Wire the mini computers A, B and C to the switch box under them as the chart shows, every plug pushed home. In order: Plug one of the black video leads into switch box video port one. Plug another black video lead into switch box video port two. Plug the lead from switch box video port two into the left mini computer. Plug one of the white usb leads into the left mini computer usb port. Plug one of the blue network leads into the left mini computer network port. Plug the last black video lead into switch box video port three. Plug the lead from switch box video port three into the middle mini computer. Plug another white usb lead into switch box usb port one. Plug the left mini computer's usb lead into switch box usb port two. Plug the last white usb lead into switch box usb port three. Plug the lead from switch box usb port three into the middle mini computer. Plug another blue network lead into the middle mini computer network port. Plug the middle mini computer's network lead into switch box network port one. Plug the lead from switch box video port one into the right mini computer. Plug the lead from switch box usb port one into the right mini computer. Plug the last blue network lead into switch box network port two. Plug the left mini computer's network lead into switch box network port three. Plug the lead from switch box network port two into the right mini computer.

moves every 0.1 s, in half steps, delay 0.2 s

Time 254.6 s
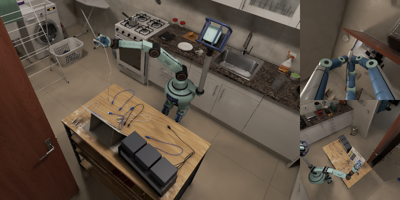C547 R416727602456451425481587454004t500487647i508505645m497507643e530768647

R543498486504488499500t500519489i481488485m515487488
R543500483506488501500t500522488i478487483m517485486
R544500482506488501500t500524486i476485480m520484483
R547500482506486501500t500525485i475485479m521483482
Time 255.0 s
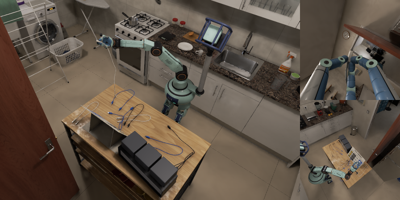C547 R423727600460453422484588455004t500487647i508505645m497507643e534764647

R562500478507482499500
R575500472510478500500
R584500467511476501500
R589502466511476501500
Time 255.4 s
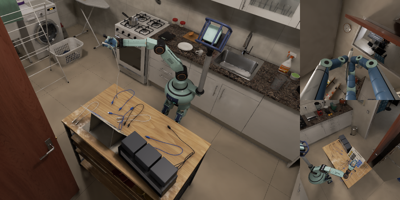C547 R435728595469456416489590457004t500487647i508505645m497507643e540758646

R590502465513474500500
R590502465513474500500
R590504465511474501500
R590504465511474501500i474485479m520483482
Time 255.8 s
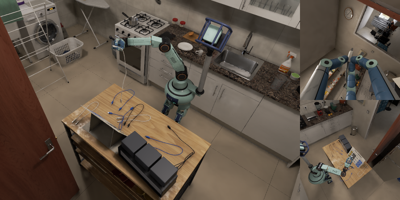C547 R455728588485463408496593463003t500487647i508505645m498507643e550751644

R589506466511474501500
R590506465513474500500
R587508464513474500500
R589508466511474501500
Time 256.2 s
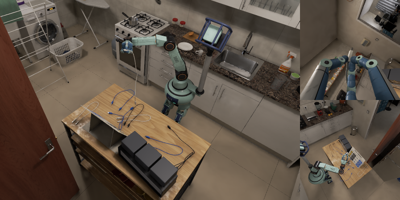C547 R475729580502470405502595470003t500487647i508505645m498507643e560746642

R589510466510474500500
R589512463511474501500
R587514464511474501500
R587514464511474501500
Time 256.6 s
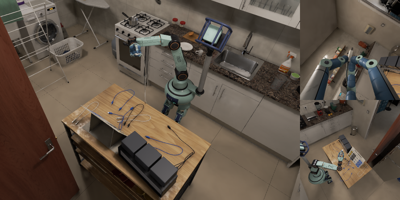C547 R495731572520477405507597478003t500487647i508505645m498507643e568743640

R587516464511474501500
R587518464511476501500
R587520464511476501500
R584522467510476500500
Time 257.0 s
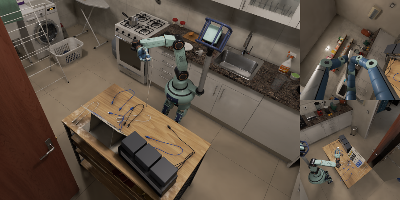C547 R515735564538485409509599487003t500487647i508505645m498507643e576741639

R586524466510476500500
R586526466511476501500
R586528466511476501500
R583532465511476501500
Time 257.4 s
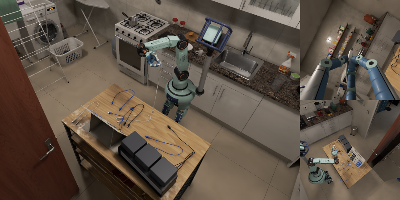C547 R535740557553491416511599496003t500487647i508505645m498507643e583739638

R578536462508480501500
R572542459507484499500
R571544457506486501500
R568546457506488501500
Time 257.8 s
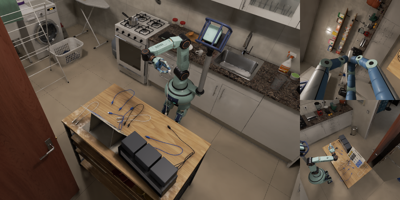C547 R553748549566496425511599505003t500487647i508505645m498507643e587738638

R568548454506490501500
R567550455506490501500
R561554452
R556560449501498502500
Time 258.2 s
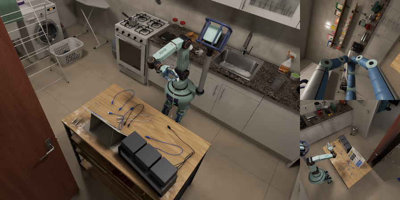C547 R569758540573499431510599509003t500487647i508505645m498507643e588738638

R553562448
R554564445
R552564444
R552564444
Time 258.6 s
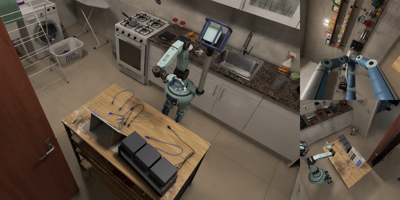C547 R582771529575500433509599511003t500487647i508505645m498507643e587739634

R551562442
R551562442
R548564442
R547564441
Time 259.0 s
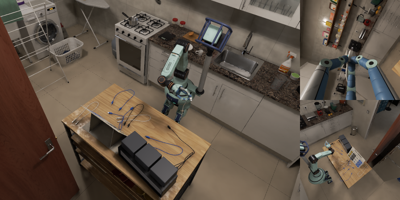C547 R594785517575501434509599511003t500487647i508505645m498507643e584741627

R546564439500502500500
R543566436499506498500
R538564433500508500500
R532564432500510500500
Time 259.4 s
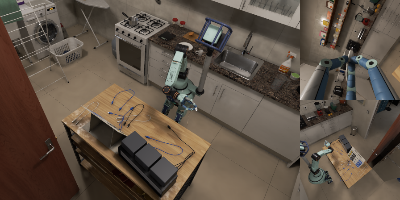C547 R605798505575500433509599511003t500487647i508505645m498507643e582746614

R522564433500512500500
R515566430502516499500
R505564431502518499500
R495562431500520500500
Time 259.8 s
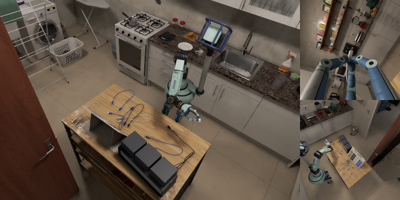C547 R611812490570500429510599510003t500487647i508505645m498507643e582753601

R487564433500524500500
R478564435500526500500
R469564435500528500500
R462564435500530500500
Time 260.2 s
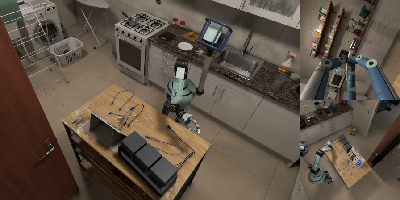C547 R610826476559500419511599509003t500487647i508505645m498507643e583762589

R455562439500530500500
R451560444500530500500
R466538465500520500500
hold
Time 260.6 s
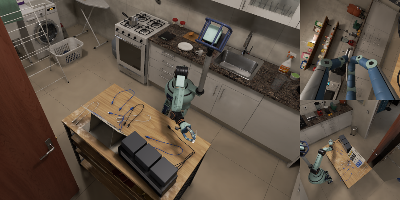C547 R602839463542500409513599506003t500487647i508505645m498507643e583773579

Rt500522487i477486482m517485485
Rt500518490i482489487m512487490
hold
R487512490500506500500
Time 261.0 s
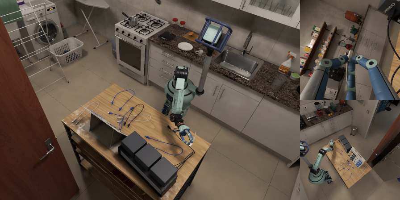C547 R599842460537500407513599506003t500487647i508505645m498507643e583777576

R465534470500514500500
R445552452500520500500
R438556447500520500500t500519489i480488485m514487488
R440552449500518500500t500522487i477487482m516485485
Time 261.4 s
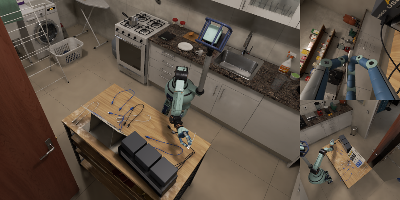C547 R594847455531501405513599505004t500487647i508505645m498507643e582780573

R442544452500516500500t500524486i475485480m519484483
R447538458500514500500t500525485i474485479m520483482
R456532466500512500500
R467528473500508500500
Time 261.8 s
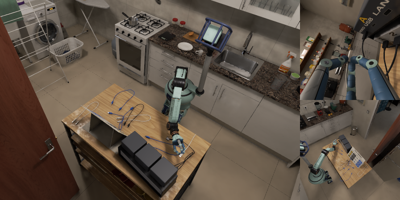C547 R581857444519500402514599503003t500487647i508505645m498507643e579793567

R468524474t500523486i476486481m518484484
R468522474502504499500t500518490i481489487m512487490
R471514477
R479508484
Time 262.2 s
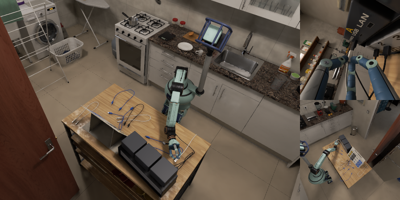C547 R574863438515501401514599503004t500487647i508505645m498507643e577803564

R489502493
hold
R500500500
hold
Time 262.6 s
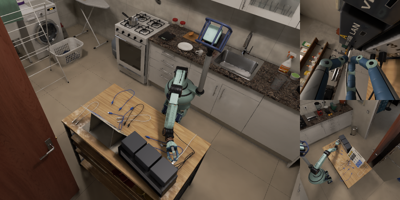C547 R570865435514501401514599503004t500487647i508505645m498507643e575808563

hold
hold
hold
hold
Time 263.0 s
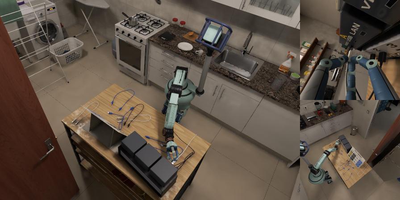C547 R570865435514501401514599503004t500487647i508505645m498507643e575808563

hold
hold
hold
hold
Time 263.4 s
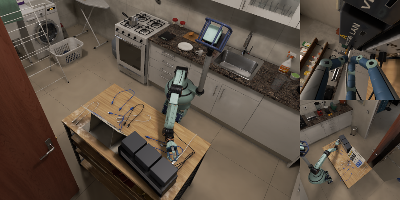C547 R570865435514501401514599503004t500487647i508505645m498507643e575808563

hold
hold
hold
hold
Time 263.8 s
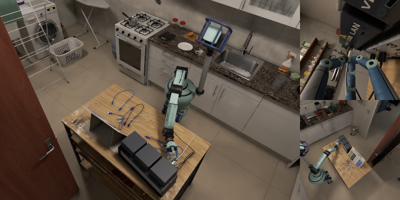C547 R570865435514501401514599503004t500487647i508505645m498507643e575808563

hold
hold
hold
hold
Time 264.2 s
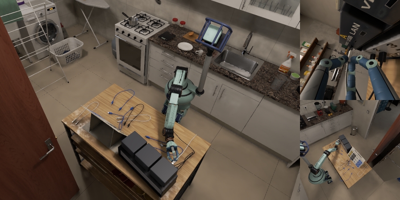C547 R570865435514501401514599503004t500487647i508505645m498507643e575808563

hold
hold
hold
hold
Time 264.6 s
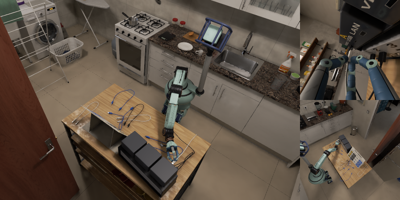C547 R570865435514501401514599503004t500487647i508505645m498507643e575808563

hold
hold
hold
hold
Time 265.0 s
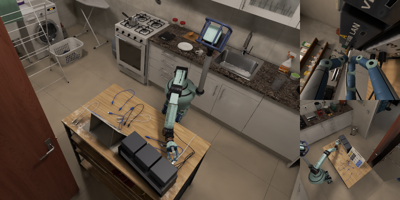C547 R570865435514501401514599503004t500487647i508505645m498507643e575808563

hold
hold
hold
hold
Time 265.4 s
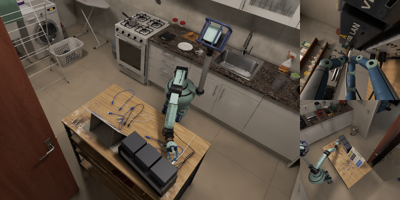C547 R570865435514501401514599503004t500487647i508505645m498507643e575808563

hold
hold
hold
hold
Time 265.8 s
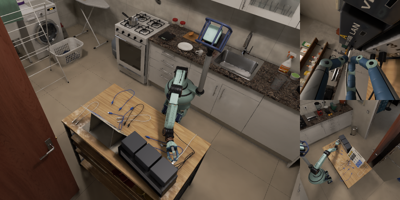C547 R570865435514501401514599503004t500487647i508505645m498507643e575808563

hold
hold
hold
hold
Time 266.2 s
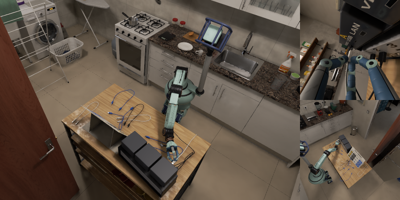C547 R570865435514501401514599503004t500487647i508505645m498507643e575808563

hold
hold
hold
R505492506500498500500
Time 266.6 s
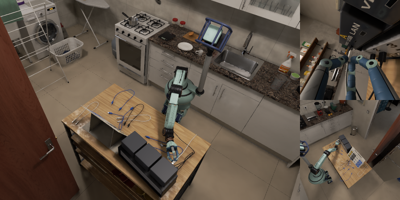C547 R570865435514501401514599503004t500487647i508505645m498507643e575808563

R513486513
R516482516500496500500
R516482516
R513484515500498500500
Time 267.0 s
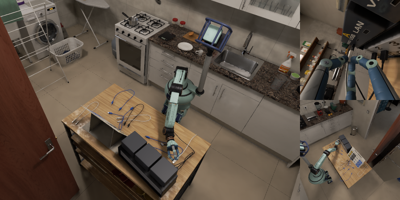C547 R572863437515501401514599503004t500487647i508505645m498507643e576806563

R516482516499496498500
R521478522
R526468528500496500500
R533458537502494499500
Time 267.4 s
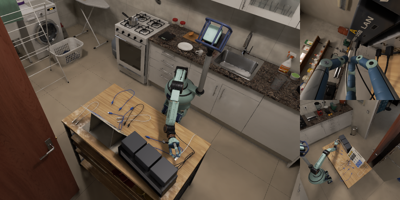C547 R575859441517500401515599503004t500487647i508505645m498507643e576800565

R538452543500492497500t500520489i479487484m515486487
R541450547500492497500t500523486i476486481m517484484
R541448547502492499500t500525484i474484478m520483481
R541446547500492500500
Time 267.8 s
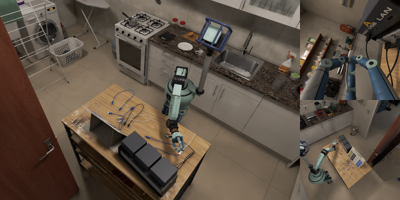C547 R582850449521500402516599504004t500487647i508505645m498507643e579788569

R541446547499492498500
R545440551500490497500t500524485
R548432559500490497500
R551428562502490499500
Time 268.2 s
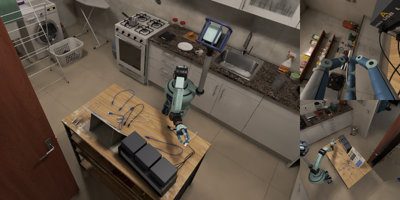C547 R592838460526500404517598505003t500488646i508505645m498507643e582775577

R551426562502490499500
R548424559500490497500
R548422559500492497500
R547420557500492500500
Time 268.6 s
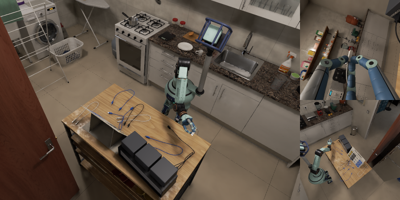C547 R602823473533501405518598507003t500488646i508505645m498507643e586760590

R544420557500492500500
R542418554500492497500
R540418552500492497500
R539416551502492499500
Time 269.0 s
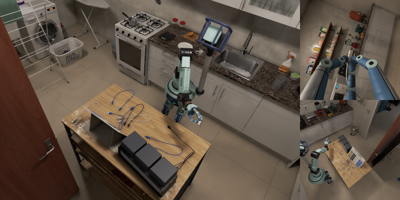C547 R612805486537500407518598508003t500488646i508505645m498507643e590748606

R537412548502494499500t500519489i480488485m514486488
R533410543500494500500t500518491i481489487m512487490
R529408538500494500500t500518490
R525406537
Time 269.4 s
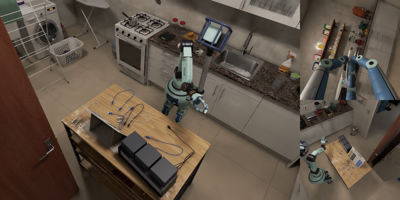C547 R620789495541500409519598509004t500487646i508505645m498507643e593740625

R519408536500496497500
R512406534499494498500
R507406531500494500500t500520489i479488485m514486488
R500410528t500518490i481488486m513487489
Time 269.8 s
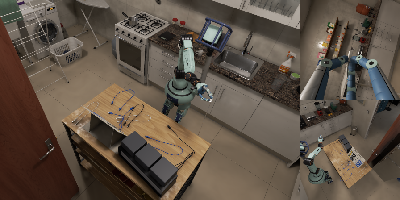C547 R626767504544500410520598509004t500487647i508505646m498507643e593737641

R492414525
R485418523500498500500
R477422519
R468428518502498499500
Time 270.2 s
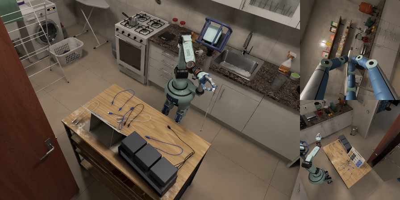C547 R625747510546499411520598509004t500487647i508505645m498507643e593737651

R464432519
R453438521
R444446520
R436456519500500500500
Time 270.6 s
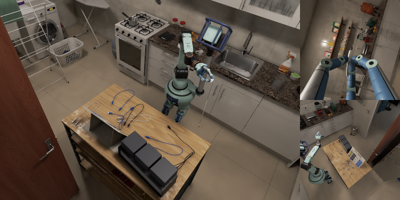C547 R618731514547500412520597510004t500487647i508505645m498507643e594737656

R430468519
R424480518t500520489i479488485m514486488
R422488518t500522487i477486482m516485485
R419494518t500524485i474485479m519483482
